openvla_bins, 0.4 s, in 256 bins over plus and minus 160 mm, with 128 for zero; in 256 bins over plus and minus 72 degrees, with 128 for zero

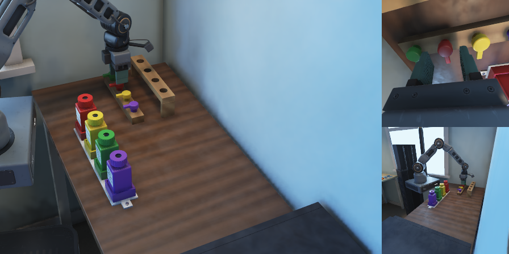R -232 -168 1630, -4 78 62, 43 57 -70, 48. Base. Camera 1728, 5 -79 -62

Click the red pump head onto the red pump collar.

127 142 139 128 126 127 130 128 128 128
